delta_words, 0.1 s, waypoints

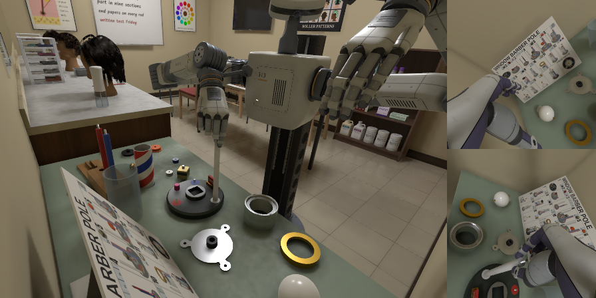R -2 248 561, 0 100 0, 16 0 -99, 6, tips 13 30 125, 18 57 126, 7 45 70, -10 42 61, -22 40 56. L 206 87 367, 0 100 0, 80 0 60, 96, tips 15 12 123, 21 -106 124, 4 -106 125, -13 -107 122, -28 -104 102. Base. Camera 470, 2 44 90, 100 -5 0

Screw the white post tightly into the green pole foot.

R right 0 tipaway 0 open 3t495500500i506503500m500500500r500500498l501500499 L up 1 away 1 B500500500
